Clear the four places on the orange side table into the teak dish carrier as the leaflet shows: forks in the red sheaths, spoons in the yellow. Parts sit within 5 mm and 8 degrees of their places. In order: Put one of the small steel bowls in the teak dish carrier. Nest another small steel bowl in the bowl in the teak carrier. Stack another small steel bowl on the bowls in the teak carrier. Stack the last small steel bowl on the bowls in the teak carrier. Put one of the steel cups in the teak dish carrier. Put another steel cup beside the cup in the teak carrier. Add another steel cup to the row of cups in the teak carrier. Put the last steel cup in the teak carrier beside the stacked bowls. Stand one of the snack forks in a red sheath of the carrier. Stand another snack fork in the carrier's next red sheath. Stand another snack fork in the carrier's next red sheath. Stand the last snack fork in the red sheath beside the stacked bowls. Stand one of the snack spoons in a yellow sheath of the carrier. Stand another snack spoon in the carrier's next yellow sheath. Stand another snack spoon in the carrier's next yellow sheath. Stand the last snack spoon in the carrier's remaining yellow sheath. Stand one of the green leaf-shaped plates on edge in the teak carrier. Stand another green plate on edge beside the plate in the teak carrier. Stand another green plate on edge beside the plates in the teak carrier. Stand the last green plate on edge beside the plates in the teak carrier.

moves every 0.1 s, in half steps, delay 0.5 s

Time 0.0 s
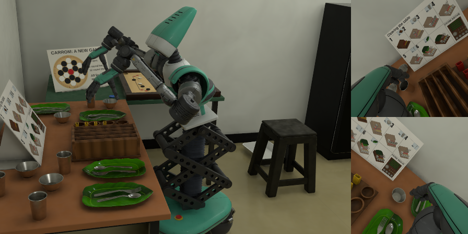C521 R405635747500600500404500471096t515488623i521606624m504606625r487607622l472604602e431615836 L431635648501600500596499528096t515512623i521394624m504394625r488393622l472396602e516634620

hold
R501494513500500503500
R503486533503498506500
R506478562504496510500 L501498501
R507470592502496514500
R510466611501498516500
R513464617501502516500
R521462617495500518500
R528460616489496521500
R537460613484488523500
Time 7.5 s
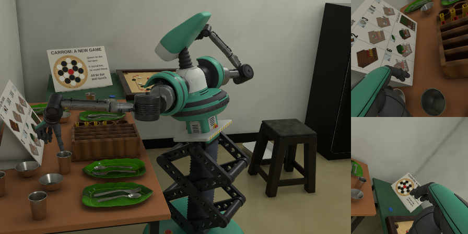C521 R502615817456588516417453530096t515488623i521606624m504606625r487607622l472604602e604643806 L390672602510599501568494427096t515512623i523394624m506394625r490460566l479461560e481622591

L507510475
L502504493499500501500
L500500500
hold
hold
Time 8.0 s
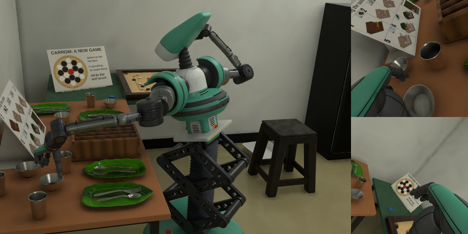C521 R502615817456588516417453530096t515488623i521606624m504606625r487607622l472604602e604643806 L395683576501600501571500429096t515512623i523394624m506394625r490460566l479461560e484627590

hold
L499498501
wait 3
L494514508
L490530515
L492538512
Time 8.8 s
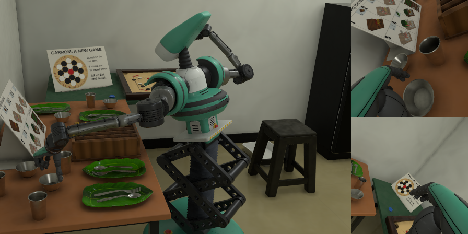C521 R502615817456588516417453530096t515488623i521606624m504606625r487607622l472604602e604643806 L396684574500600500571500430096t515512623i523394624m506394625r490460566l479461560e484627590

L498536504
L500522500
L501508499
hold
hold
Lt500497501i501506501m500503500
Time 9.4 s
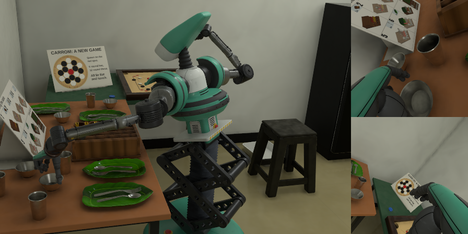C521 R502615817456588516417453530096t515488623i521606624m504606625r487607622l472604602e604643806 L394690576500600500571500430096t515512623i523394624m506394625r490460566l479461560e483628590

Lt500495501i501508501m500505500
Li500507501m500505500
Lt500495501i500505500m500505500
Lt500494500i500505500m500505500
Lt500494500m500505500
Li500505500m500505500
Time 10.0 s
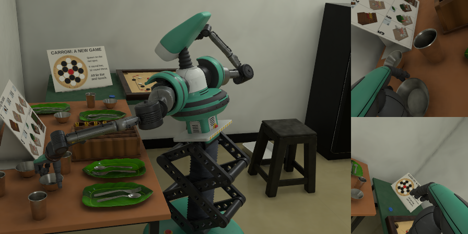C521 R502615817456588516417453530096t515488623i521606624m504606625r487607622l472604602e604643806 L394693576500600500571500430096t515512623i523396625m506394625r490460566l479461560e483629590

Li500501500m500505500
Lt499500500m500505500
Li500499500m500505500
Lm500505500
Lt500494501i500502500m500501500
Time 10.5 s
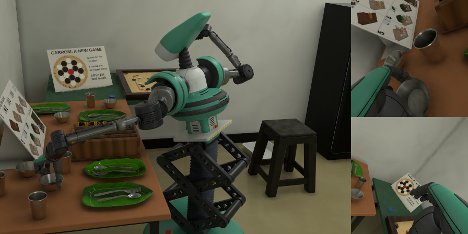C521 R502615817456588516417453530096t515488623i521606624m504606625r487607622l472604602e604643806 L394693576500600500571500430083t515502624i524406625m506403625r490460566l479461560e483629590

Lt501486502i499506501m500503500r500500498l500500498
Lt501480501i499509501m500506500r500500497
L500494500t501481500m500509499l501500497
L500476500i499510500m500510499r500500497
L500452503499502499500r500500497l501499497
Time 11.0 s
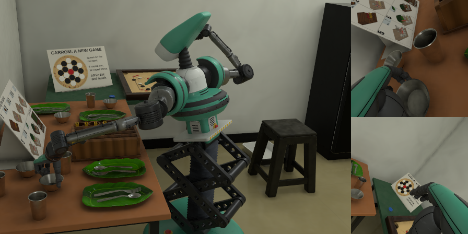C521 R502615817456588516417453530096t515488623i521606624m504606625r487607622l472604602e604643806 L394693576500600500571500430080t515503624i524407625m506409625r490460566l479461560e483629590

L504420513500510500500
L507400529501520501500t500483501r500500497l500500498
L514402556503534503500i500508501l500500498
L520418583506546503500r500499497l500500498
L526436601506552503500
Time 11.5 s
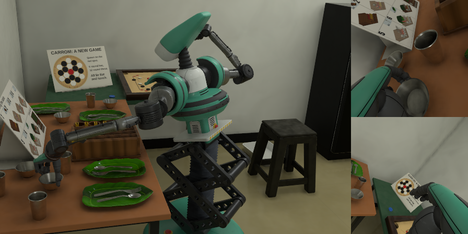C521 R502615817456588516417453530096t515488623i521606624m504606625r487607622l472604602e604643806 L394691576500600500571500430076t515499624i524408626m506408625r490460563l479461557e483629590

L530452611504554504500r500499498l500499498
L531464616504556504500
L532470620504556504500
L534476622503554503500r500499499l500499499
L537480622501552504500
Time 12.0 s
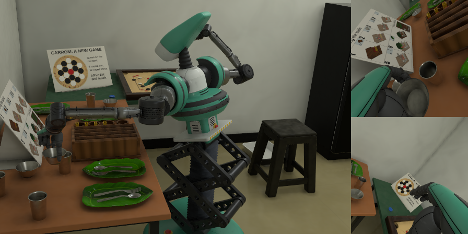C521 R502615817456588516417453530096t515488623i521606624m504606625r487607622l472604602e604643806 L397667588498600502552503414076t515499625i524409625m506409625r490460559l479460553e485625590

L537484622501552504500
L539486622500552503500r500499499
L541490623499552501500
L542494622499552501500
L544498620500552500500
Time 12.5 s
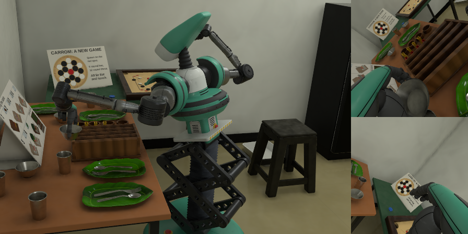C521 R502615817456588516417453530096t515488623i521606624m504606625r487607622l472604602e604643806 L405657619495600505503505400076t515500625i524409626m506409625r490459557l478459551e485625590

L548500619499552499500
L549504618497552500500
L552510615496552498500
L558520612496552498500
L560530605496554498500e406520569
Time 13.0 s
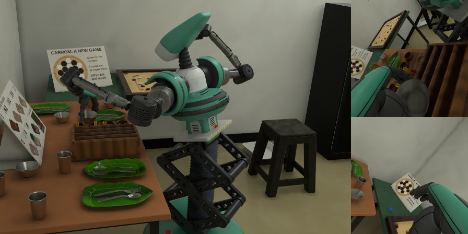C521 R502615817456588516417453530096t515488623i521606624m504606625r487607622l472604602e604643806 L416654652494600505456502410076t515500625i524409626m506409625r490458556l478458551e475626592

L565550590494552497500
L565570573496546496500
L554590546499530496500
L537598520500516497500
L521582505
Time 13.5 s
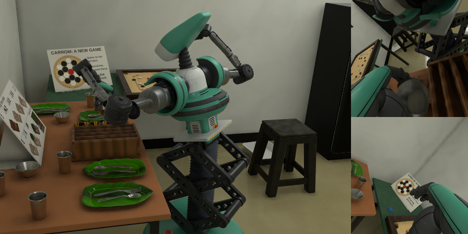C521 R502615817456588516417453530096t515488623i521606624m504606625r487607622l472604602e604643806 L431658686498600503416500446076t515500625i524408626m506409625r490457556l478458551e445632607

L510556499501502501500
L503528497
L500508500
hold
hold
